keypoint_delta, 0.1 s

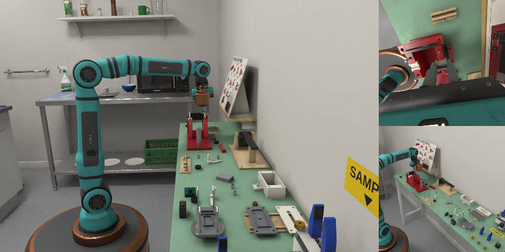R 73 339 1547, 9 99 9, 100 -9 0, 24. Camera 490, -1 26 96, 100 3 0

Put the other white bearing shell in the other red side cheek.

R499520502525499500478503500
